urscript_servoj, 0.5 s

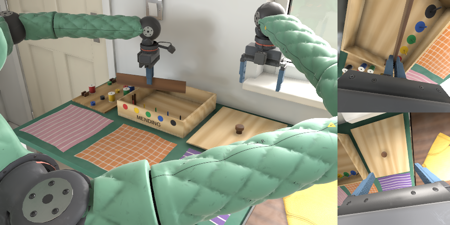R joints 107 49 -93 92 -79 99 -136, 828 -320 233, 0 0 -100, 0 -100 0, 110. L joints 102 36 -97 95 100 -89 -15, 817 112 139, -1 0 -100, -96 -28 0, 5. Torso joints 490. Base. Camera -141 -595 671, 73 47 -50, 54 -84 0
servoj([1.8620, 0.8524, -1.6316, 1.6091, -1.3821, 1.7208, -2.3768]) # right
rq_move(0) # right
servoj([1.7836, 0.6263, -1.6940, 1.6668, 1.7428, -1.5508, -0.2535]) # left
rq_move(242) # left
set_torso([0.490])
set_base([0.000, 0.000, 0.0000])

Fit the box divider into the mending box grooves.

servoj([1.8635, 0.8518, -1.6311, 1.6098, -1.3815, 1.7223, -2.3755]) # right
servoj([1.7642, 0.5438, -1.6824, 1.6600, 1.7283, -1.5362, -0.4563]) # left
rq_move(255) # left
set_torso([0.489])
